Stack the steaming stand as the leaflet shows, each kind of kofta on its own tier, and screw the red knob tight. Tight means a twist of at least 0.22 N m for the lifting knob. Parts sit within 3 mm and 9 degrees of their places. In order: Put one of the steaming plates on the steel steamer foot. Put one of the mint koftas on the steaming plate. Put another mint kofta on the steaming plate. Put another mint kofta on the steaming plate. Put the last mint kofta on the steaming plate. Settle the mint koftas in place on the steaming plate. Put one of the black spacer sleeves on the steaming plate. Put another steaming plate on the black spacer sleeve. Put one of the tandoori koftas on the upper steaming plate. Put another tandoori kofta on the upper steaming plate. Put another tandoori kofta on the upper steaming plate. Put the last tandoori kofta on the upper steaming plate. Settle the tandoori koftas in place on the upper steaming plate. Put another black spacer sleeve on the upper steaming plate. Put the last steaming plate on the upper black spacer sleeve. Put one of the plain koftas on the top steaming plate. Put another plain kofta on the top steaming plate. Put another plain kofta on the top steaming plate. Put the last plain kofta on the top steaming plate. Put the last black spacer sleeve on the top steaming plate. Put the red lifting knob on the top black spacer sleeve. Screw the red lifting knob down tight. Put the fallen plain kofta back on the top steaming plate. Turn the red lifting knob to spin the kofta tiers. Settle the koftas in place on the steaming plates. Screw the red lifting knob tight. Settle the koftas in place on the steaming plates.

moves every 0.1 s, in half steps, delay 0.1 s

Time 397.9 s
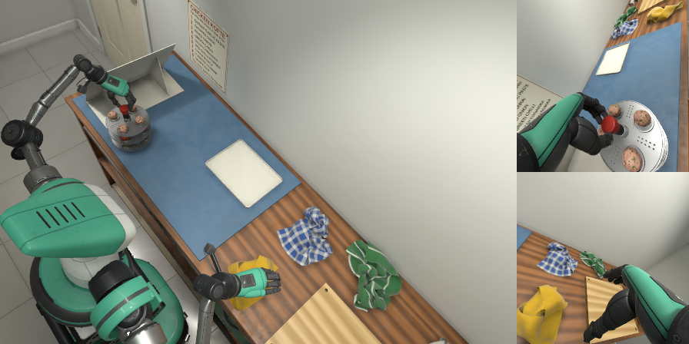C559 R529762312523597507593476528096t515488623i521606624m504606625r487607622l472604602e486769231 L396784487501600500400501502024t514472624i523430626m506435625r490457556l478458550e324769430

L496498496500478500500t501498500i500503500m500501500
L496496496500470500500t502500500i500499500m501500500
L496496496500440500500t502501500i500499500m500499500
L497498497497412500500t502502500i500499500m500499500
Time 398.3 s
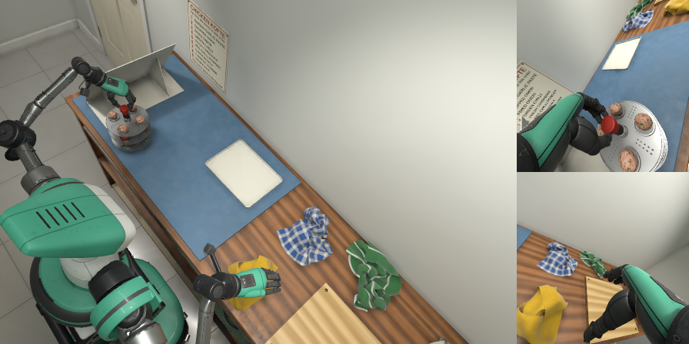C559 R529762312523597507593476528096t515488623i521606624m504606625r487607622l472604602e486769231 L396784487501600500401501486027t512473624i524429626m506434626r490457556l478458550e321765427

L499500496499414499500t501502500i500498500m500499499
L500500497501436499500t501499501i500502500m500501500r500503510l501503509
L501500499501466499500t501497500i500504499m500503499
L500498500t502493499i499506499m499505499r500501506l501501505
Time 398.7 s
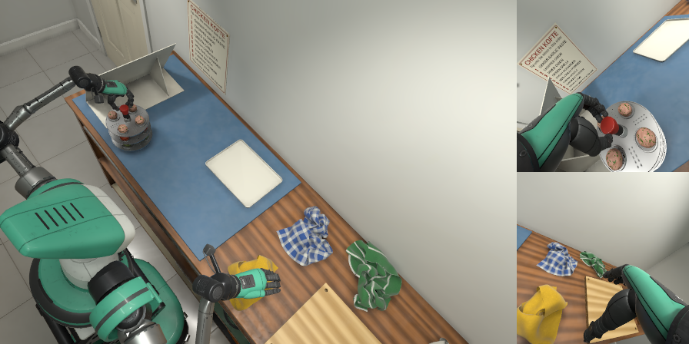C559 R529761311523597507593476527096t515488623i521606624m504606625r487607622l472604602e486769231 L395784486500600500421500439030t514475624i524427626m507432625r490458557l478459552e314756418

L499498499500500500500t501495499i500504499m500503499r500499498l500499498
Lt501494499m500503499r500500497l501500497
L499498499500502500500r500500497l500500498
Lr500499497l500499498
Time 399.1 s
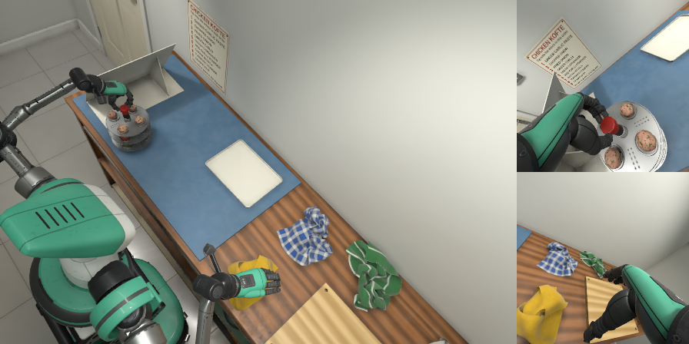C559 R529761311523597507593476528096t515488623i521606624m504606625r487607622l472604602e486769231 L395784486501600500424501435027t514474624i524430625m506434625r490460562l479460556e314755418

Li499504499r500499498l500499498
hold
Lr500499498l500499499
L501498499500504500500t501490498i499506499m500505499
L500498500500508500500t502484495i499509498m500508497l500499499
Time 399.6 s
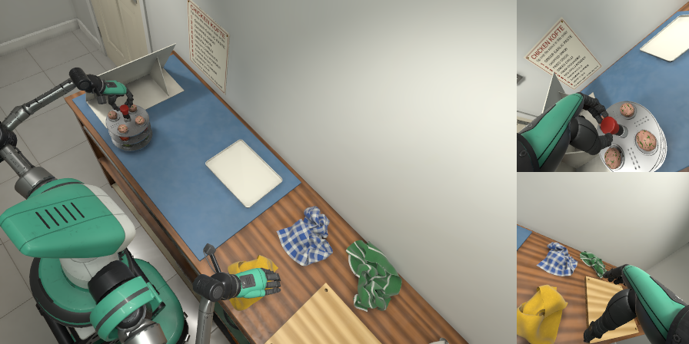C559 R529761311523597507593476528096t515488623i521606624m504606625r487607622l472604602e486769231 L395784486501600500424501435027t514473624i524429625m506434625r490459559l479460553e314755418

L500498500500516500500t502483495i499510498r500499498l500500499
L500500500500522500500t501482495i499510498m499509497l500500498
L501500499500528500500t500481495i499511498
L501500499500530500500t500479493i499512497m500510496
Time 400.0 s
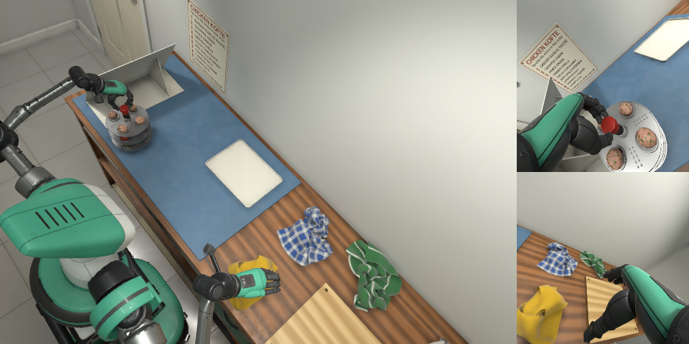C559 R529761311523597507593476528096t515488623i521606624m504606625r487607622l472604602e486769231 L395784487501600500418501443025t516472624i524430625m506435625r490457557l478459552e314757419

L500500500500530500500
L501500499500530500500t499480494i499513497m500509497
L502500496500526500500t498481494
L502500496500518500500
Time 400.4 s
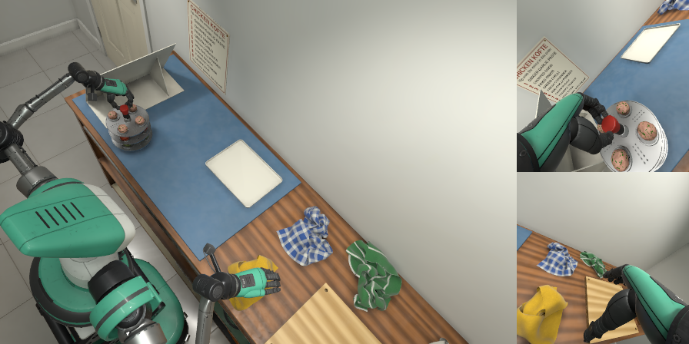C559 R529761312523597507593476528096t515488623i521606624m504606625r487607622l472604602e486769231 L395784487501600500408501460024t517471624i524429626m506436625r490457556l478459551e316760422

L502500496500514500500t496481494m500507497l500499500
L502500496499512501500
L502500496499512501500
L502500496500512500500t495481493i499514496
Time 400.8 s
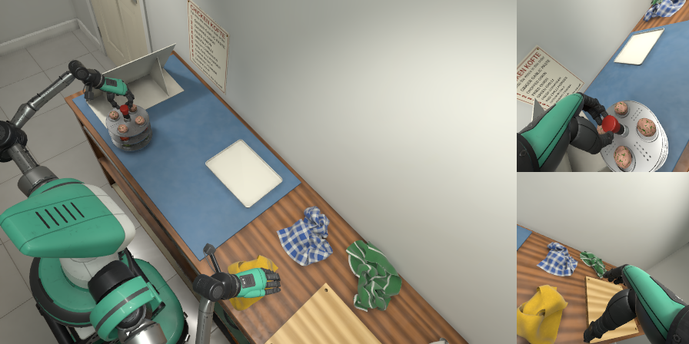C559 R529761312523597507593476528096t515488623i521606624m504606625r487607622l472604602e486769231 L395784487501600500405501470023t517471624i523429626m505437625r490457556l478458551e318762424

L500500494500512500500t499483494i499515496
L500500494500510500500
L500500494499510501500t503485496m501505498
L499498493499510501500
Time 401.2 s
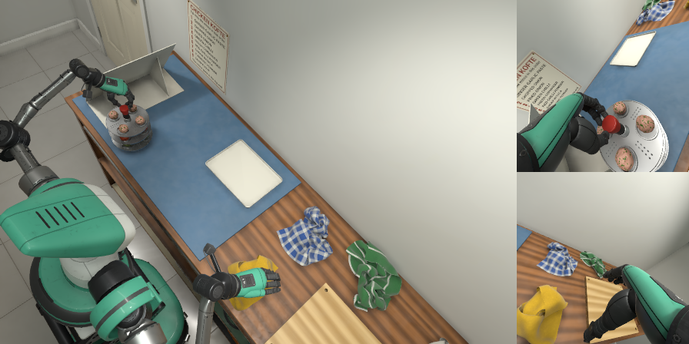C559 R529761312523597507593476528096t515488623i521606624m504606625r487607622l472604602e486769231 L396784488501600500403501476018t510467622i523430625m505439624r490457556l478458551e319763425

L499498493499512501500
L499500493500512500500
L499500496500512500500
L499500496501512501500
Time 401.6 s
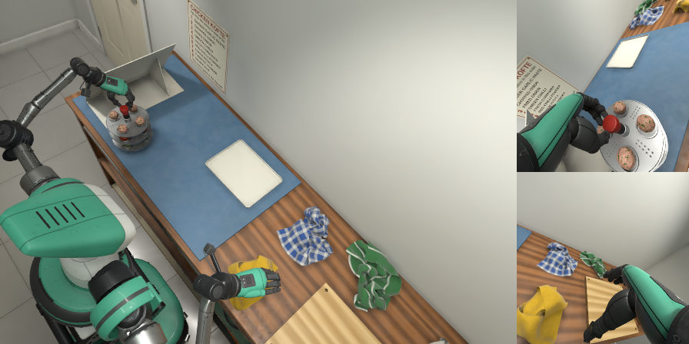C559 R529761312523597507593476528096t515488623i521606624m504606625r487607622l472604602e486769231 L396784488501600500401501483018t511467623i523429625m506439624r490457556l478458551e320764426

L499502496500512503500t504487495i499515496
hold
hold
hold
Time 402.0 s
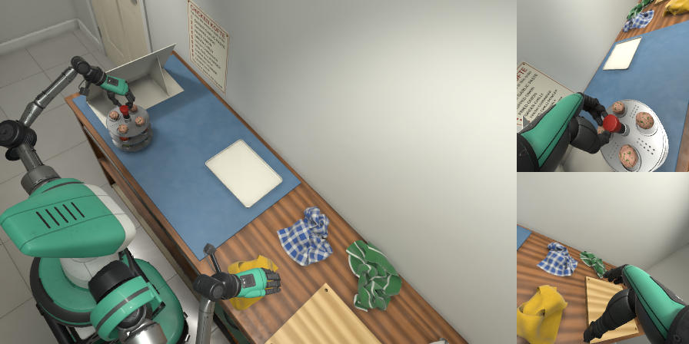C559 R529762312523597507593476528096t515488623i521606624m504606625r487607622l472604602e486769231 L396784488501600500401501490018t512467623i523430625m506440624r490457556l478458551e322766428

hold
L497500494499506501500
L497500494499512501500
L499500496500520500500
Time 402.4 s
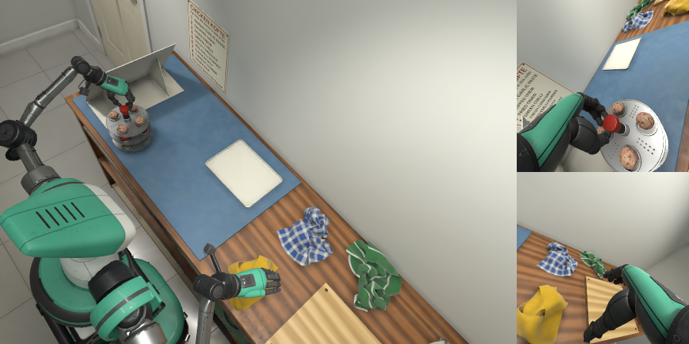C559 R529762312523597507593476528096t515488623i521606624m504606625r487607622l472604602e486769231 L396784488501600500400501491018t513468623i523430625m506440624r490457556l478458551e322766428

L499500496501526501500t503486496m500502499
L499502496500530503500
L499502496500530503500i499515497m499504499
L499502496499524501500
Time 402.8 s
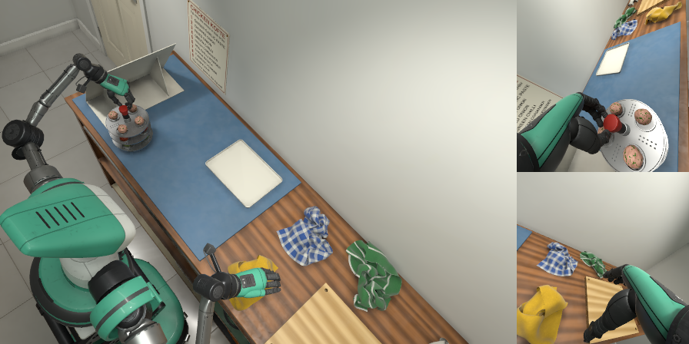C559 R529761312523597507593476528096t515488623i521606624m504606625r487607622l472604602e486769231 L396784488501600500400501506015t513466622i523430625m506442623r490457556l478458551e326770432

L499502496499518501500t503487496
Lt504487496i499514496m500502499
Li499514496
L496502496500502503500i499514496
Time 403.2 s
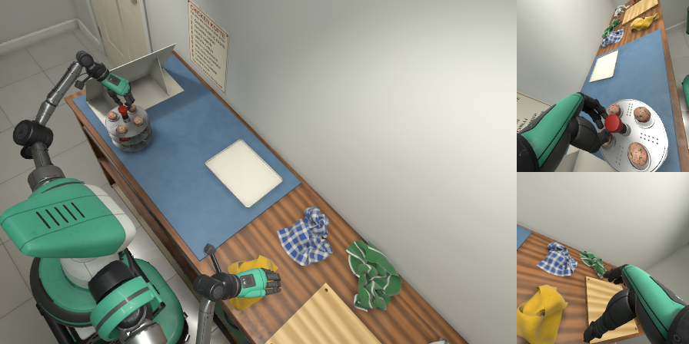C559 R530762311523597507593476528096t515488623i521606624m504606625r487607622l472604602e486769231 L396784488501600499402501519010t512465622i523433625m506446622r490457556l478458551e331773435

hold
Lt505487496
hold
Lt505489497i499512497m500500501
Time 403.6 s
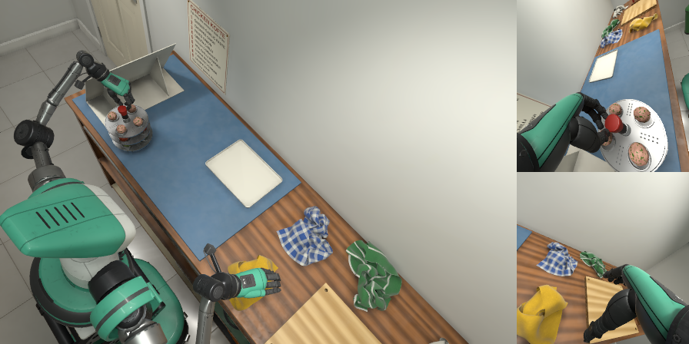C559 R529762311523597507593476528096t515488623i521606624m504606625r487607622l472604602e486769231 L396784488501600500402501519009t512464622i523433625m506447621r490457556l478458551e331773435

L496504496500494500500t504492498i499510497m500498501r500499499
L496502496500486500500t503496499i499507499
L494502494499478501500t501498500i500502500m500500499r500501500
L497502494499470501500t501500500i500499500r500501501
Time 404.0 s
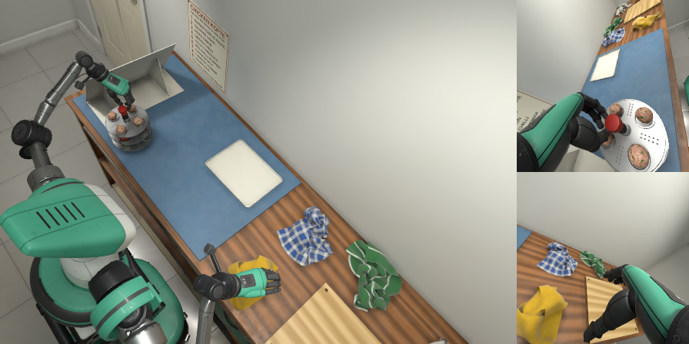C559 R530762312523597507593476528096t515488623i521606624m504606625r487607622l472604602e486769231 L396784488501600500401501515010t512464622i523433625m506446622r490457556l478458551e329772434

L497502494499450501500t502501500m500500499
L497502494499428501500t503503500i500499499m500498500
L496500493499416501500t504504500i500499499m500497500e443438438
L497500491500416500500t504508500i500497499m500491501r500501502l500501501e456446442
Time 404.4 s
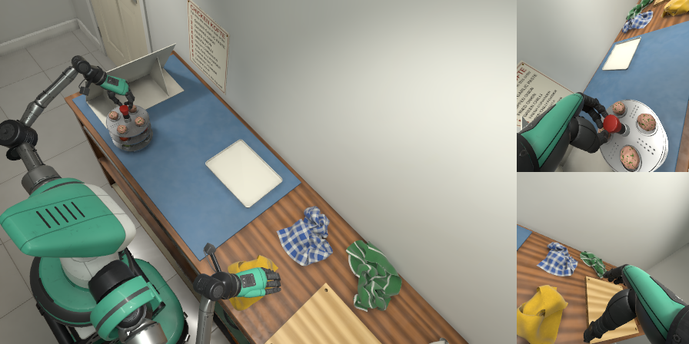C559 R529762312523597507593476528096t515488623i521606624m504606625r487607622l472604602e486769231 L396784488501600500401501483014t509466622i524429626m506444621r490458557l478458551e320764427

L497500491499428499500t505515501i500492500m501484502r500501504l500501502e471460458
L499500493499444499500t505502502i500499500m501494503r500502509l501503508e484468471
L500500497500470500500t503493500i500504500m500501502r500501506l501502506
L500502500t501486499i500508500m500508500r499500500l501500501
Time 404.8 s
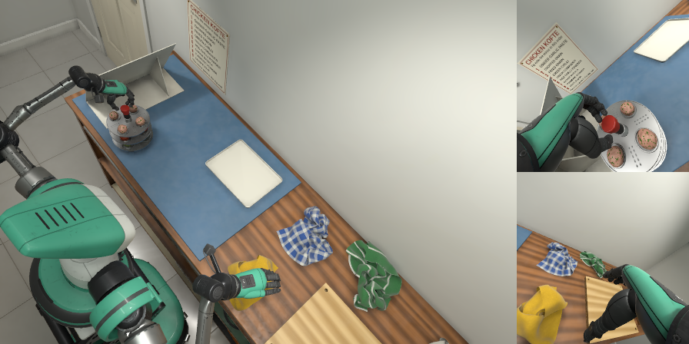C559 R529761311523597507593476528096t515488623i521606624m504606625r487607622l472604602e486768231 L395784486501600500421500438036t515477623i524423625m506430624r490459561l478460554e314756418

Lt499500500i500501500m500501500r500500502l501500502
L499498499500502500500t500499500
Lt500494498i499502499m500502499r500500501l500500501
Lt500492499r500500497l500500497
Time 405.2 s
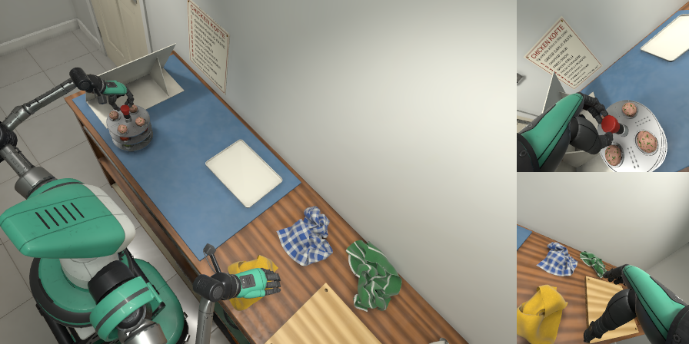C559 R529761311523597507593476528096t515488623i521606624m504606625r487607622l472604602e486769231 L395784486500600500424500435028t515472624i524426625m506433625r490460565l479461558e314755418

Lt500493499i500504500m500504499l501500497
Lt500494499i500504500r500500497l501499498
Li500505500m500504499r500500497l501499498
L500500500500504500500t501488496i499508498m500507497l500500498
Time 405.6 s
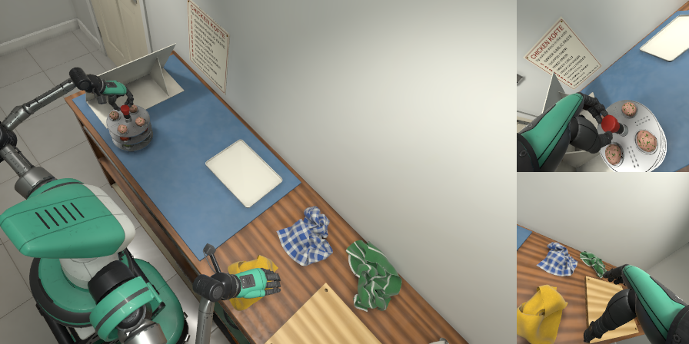C559 R529761311523597507593476528096t515488623i521606624m504606625r487607622l472604602e486769231 L395784486500600500424500435025t515470624i524427625m506433625r490460562l479460556e314755418

L500500500501510499500t502481494i499511498m500510496r500500497l500500498
L500500500501516499500l500500498
L500500500500522500500t501481494r500499497l500499498
L500500500500528500500
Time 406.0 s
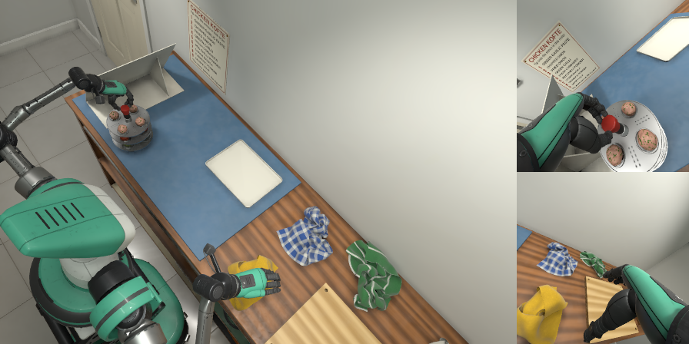C559 R529761311523597507593476528096t515488623i521606624m504606625r487607622l472604602e486769231 L395784487501600501420501440024t516470624i524427625m506435625r490460559l479460553e314756418

L501500499500530500500i499512498l500499499
L501500499500530500500i499512497r499499499l500499499
L503500497500530500500
L502500496500530500500
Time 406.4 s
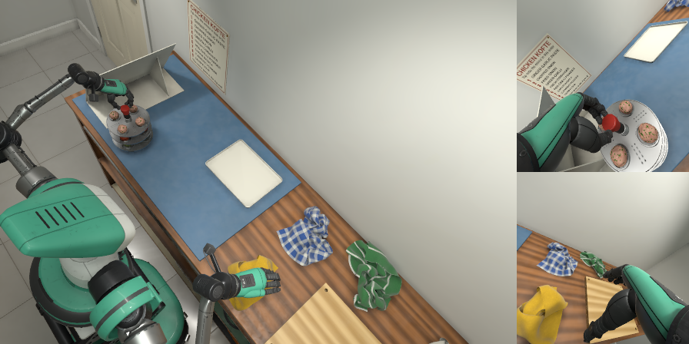C559 R529761312523597507593476528096t515488623i521606624m504606625r487607622l472604602e486769231 L395784487501600500410501456022t517468624i523427626m506436624r490459557l478459552e315759421

L502500496499530501500t498483494r500499499
L502500496499526501500
L500500494499520501500i500514497m499506498r500499499
L499500493500514500500
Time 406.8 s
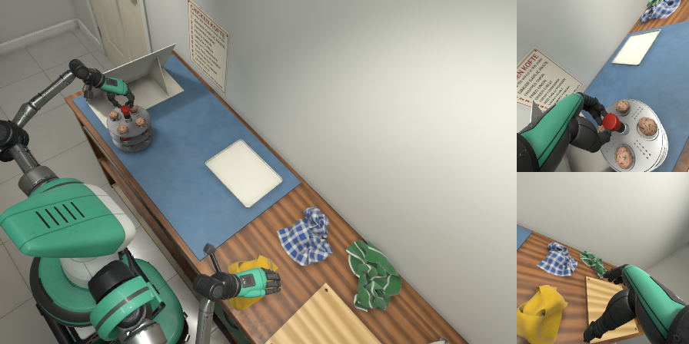C559 R529761312523597507593476528096t515488623i521606624m504606625r487607622l472604602e486769231 L395784488501600500404501474018t515466623i523426625m506438624r490458556l478458551e318762425

L497500491500512500500t502487496i499516497m500503500
L499500493500510500500
L497500494499510501500m500499501
L499502496499510501500i499517496
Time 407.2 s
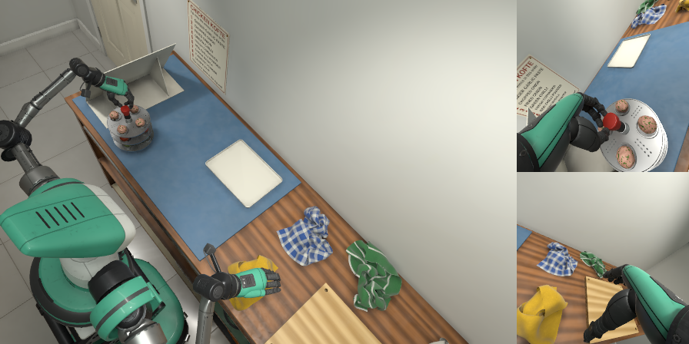C559 R529761312523597507593476528096t515488623i521606624m504606625r487607622l472604602e486769231 L396784487502600500402502481013t513462622i523426625m506443623r490457556l478458551e319764426

L497502494500508503500t504489496
L499502493500506503500
L499502493499506501500i500516496
L497502494499508501500
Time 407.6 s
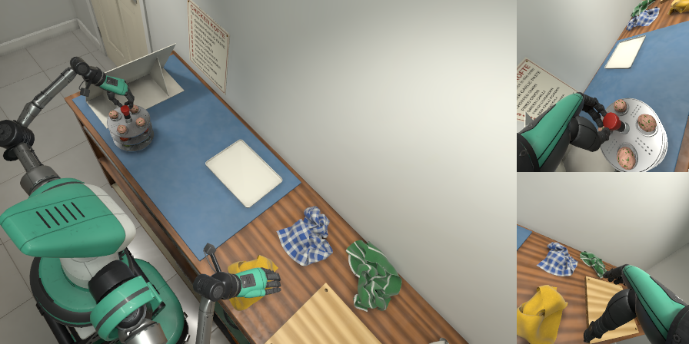C559 R529762312523597507593476528096t515488623i521606624m504606625r487607622l472604602e486769231 L395784488501600500401501486013t514463622i522426625m506442623r490457556l478458551e320765427

hold
Lt503491497m500502499
L499502493499504501500
hold
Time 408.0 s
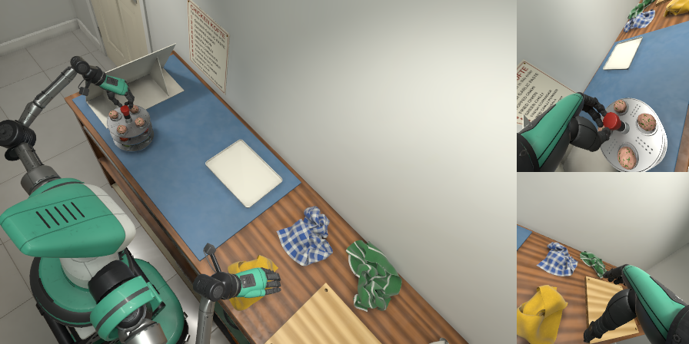C559 R529762312523597507593476528096t515488623i521606624m504606625r487607622l472604602e486769231 L395784488501600500401501488013t515463622i523426625m506442623r490457556l478458551e321765428

hold
hold
L499502496501506501500
L499502496501512501500
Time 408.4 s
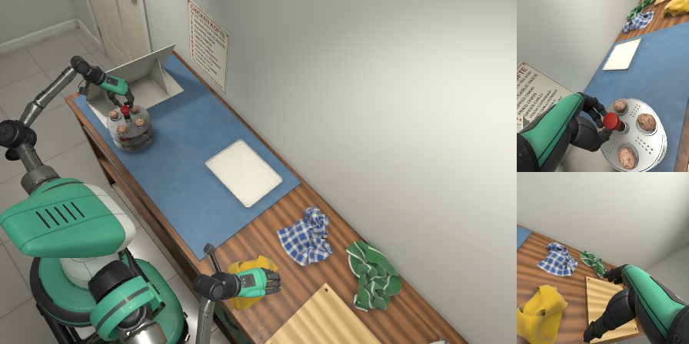C559 R529762312523597507593476528096t515488623i521606624m504606625r487607622l472604602e486769231 L395784488501600500401501490013t515463622i523426625m506444622r490457556l478458551e321766428

L499502496499520501500
L499502496499526501500
L499502496499528501500t501490497
L499502496501528501500
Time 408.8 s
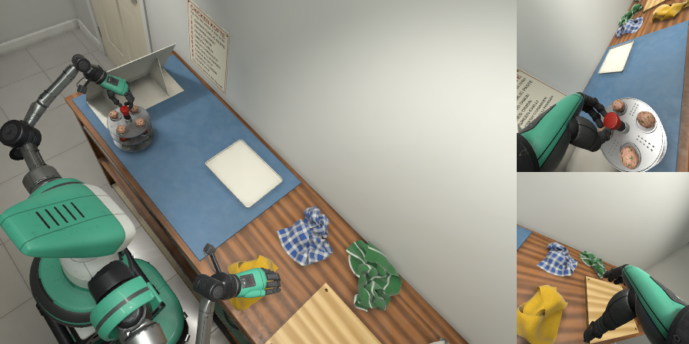C559 R529762312523597507593476528096t515488623i521606624m504606625r487607622l472604602e486769231 L396784488501600500400501501013t516463623i523427625m506444622r490457556l478458551e324769431

L497502497501524501500t502489496i500514497m500502499
L497502497500518503500t502488496
Lt503487495i499510498m500502499
Li499509499
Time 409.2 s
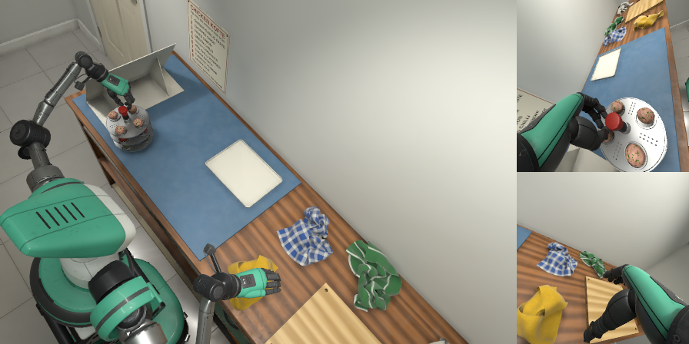C559 R530762311523597507593476528096t515488623i521606624m504606625r487607622l472604602e486769231 L396784488501600500401501516006t514460621i523432624m506446621r490457556l478458551e330772434

Lt504490496m500502500
Li499509499
Lt504490497i499510498m500503500
Lt504492498m500502500
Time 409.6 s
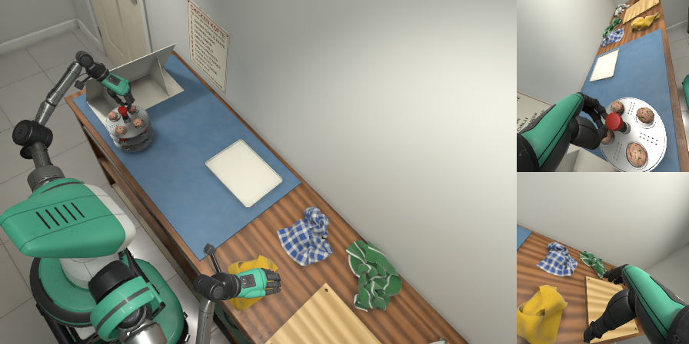C559 R529762311523597507593476528096t515488623i521606624m504606625r487607622l472604602e486769231 L396784488501600500402501518002t513456620i523433625m506446622r490457556l478458551e330773435

L496504496499494501500t504494498i500508498m500501500
L496504496499486501500t503496499i500507499m501500500
L494504494499480501500t503503500i500503499m500495501r500501502l500501501
L496504496500472500500t503516503i500497500m500486502r500501504l501502503
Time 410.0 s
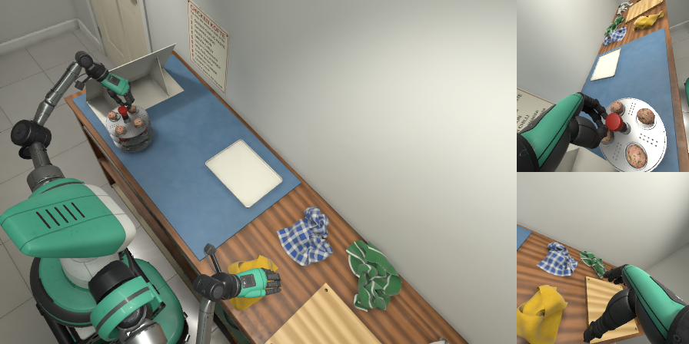C559 R530762312523597507593476528096t515488623i521606624m504606625r487607622l472604602e486769231 L396784488501600499401501514002t512456621i523433625m506446623r490457556l478458551e329772434

L497504494499450501500t503524503i501493500m500483502r500502508l501502508
L497502494499428501500t504525504i501492501m500485502l501502507
L496500493499418501500t502515501i501497500r500500504
L496498493500418500500t500505500r500500502l500500502
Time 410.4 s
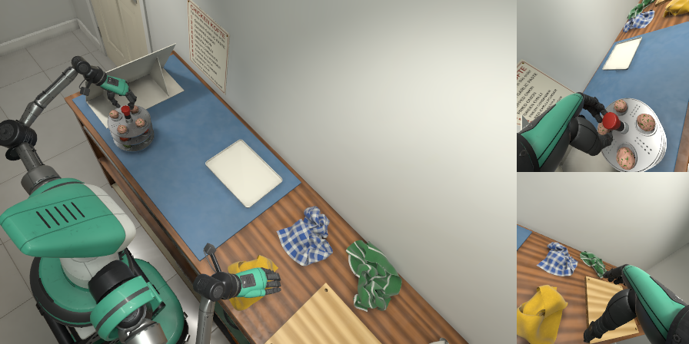C559 R529762312523597507593476528096t515488623i521606624m504606625r487607622l472604602e486769231 L396784487500600499402500482037t515477624i524422626m506429625r490460563l479461558e320764427

L499500496501430499500i500503500r500500502
L500500500501446499500t500492500i499501500m500504500
L500500500500470500500t500494500m500505500
Lt500495500m500506500
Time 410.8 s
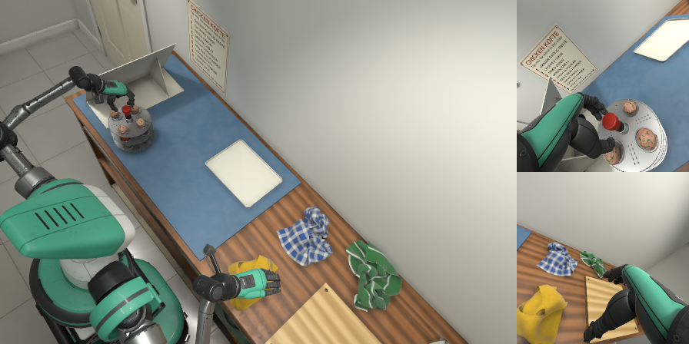C559 R529761311523597507593476528096t515488623i521606624m504606625r487607622l472604602e486769231 L395784486501600500421501438041t515481624i524423626m506426626r490459566l479461560e314754418

L500500497500500500500t500496500m500505500
Lt500498499i500502499m500501499
Lt500494499i500505499m500502499r500500498l500500498
Lt500498500i500506500m500501500r500501500l501500500
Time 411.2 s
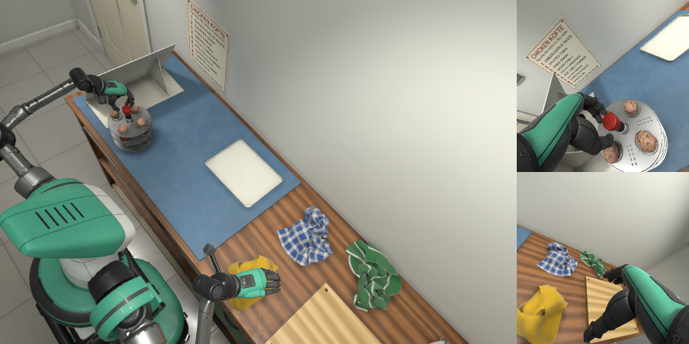C559 R529761311523597507593476528096t515488623i521606624m504606625r487607622l472604602e486769231 L395784486500600500424500435032t515475624i523423626m506433625r490459566l479461560e314754417

Lt499500500i500501500m500501500
Lt500497499i500502499m500502499r500500499l500500499
Lt500495499i500503500m500503499r500500497l500500497
L499498499500502500500t501493498i500504499m500504499
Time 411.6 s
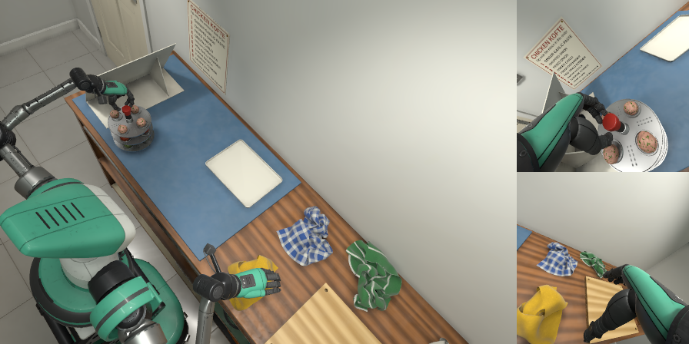C559 R529761311523597507593476528096t515488623i521606624m504606625r487607622l472604602e486769231 L396784486500600500424500435028t515472624i524424625m506434625r490460565l479461559e314754417

L499498499500508500500t501488497i499508499m500506498r500500497l501500497
L500500500500514500500t501487496i499509499m500506498r500500497
L500500500500520500500t501486496i499512498m500507498l501499498
L500500500500526500500i499513498r500500497l500500498
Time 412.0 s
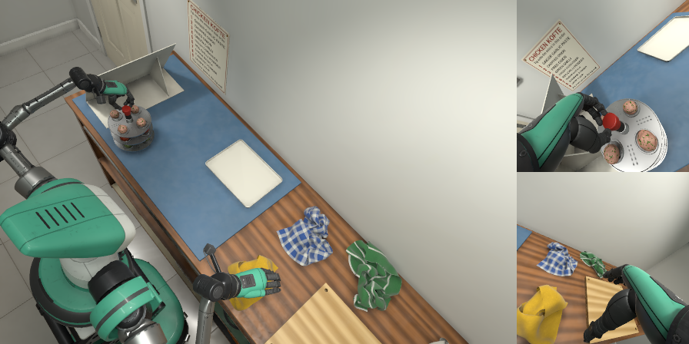C559 R529761311523597507593476528096t515488623i521606624m504606625r487607622l472604602e486769231 L395784486500600500421500439018t516465622i523425625m506439623r490460561l479461555e314754418

L499500499500528500500i499514497l500500498
L500500497500530500500t501488496i499515497r500499497l500500498
L500500497500530500500i499516497m500502500l500499498
L502500496500530500500t502490497m500503499
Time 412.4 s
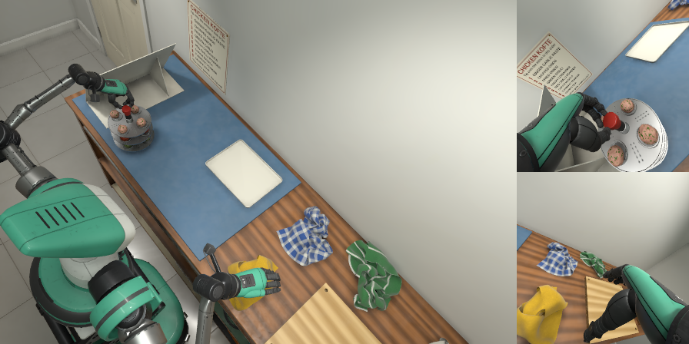C559 R529761312523597507593476528096t515488623i521606624m504606625r487607622l472604602e486769231 L395784487501600500411501454013t515462622i523425625m506444622r490460558l479460553e315757420

L500500494500530500500i500516497r500499499l500499499
L500500494500530500500l500499499
L500502494499524501500t501492497r499499499
L499502496499516501500r499498499
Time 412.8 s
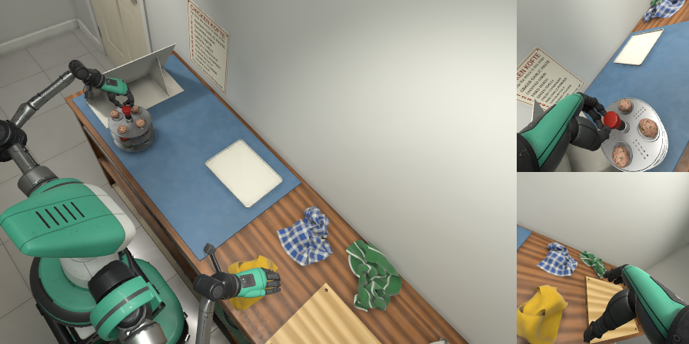C559 R529761312523597507593476528096t515488623i521606624m504606625r487607622l472604602e486769231 L396784487501600500404501472010t516460622i522425626m506447621r490459557l478459551e318761424

L497502494499512501500
L496502493500512500500
L497502494500512503500t501494498
L497504494500510503500
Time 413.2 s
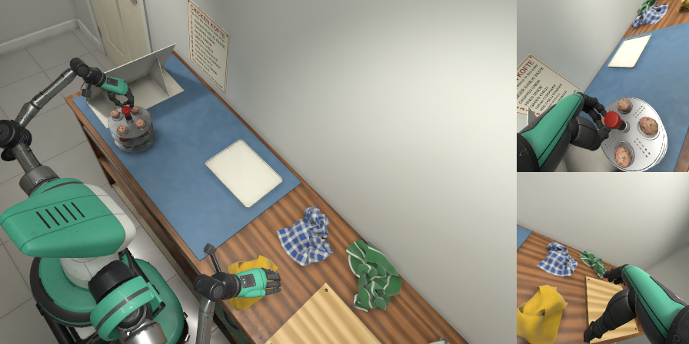C559 R529762312523597507593476528096t515488623i521606624m504606625r487607622l472604602e486769231 L396784487502600500402502481007t515459621i523426625m506447621r490457556l478459551e319763426

L497504494499508501500
L497504494499508501500
hold
L497504494500506503500
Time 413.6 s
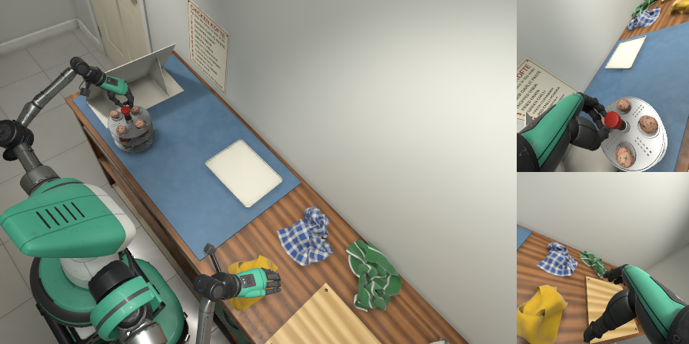C559 R530762312523597507593476528096t515488623i521606624m504606625r487607622l472604602e486769231 L396784488501600500401501485007t515459621i523427625m506447621r490457556l478459551e320764427

L497504494499506501500t503492497i500511498
L497504494499508501500
hold
hold
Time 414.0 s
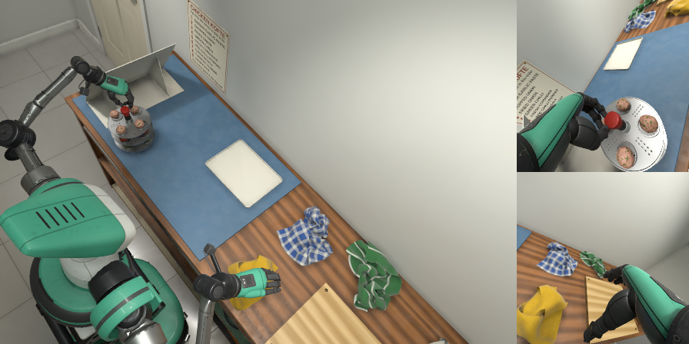C559 R529762312523597507593476528096t515488623i521606624m504606625r487607622l472604602e486769231 L396784488501600500401501489005t514458621i523428625m506447621r490457556l478459551e321765428

hold
L497504494500506503500
L499504496501514501500
L499504496501522501500
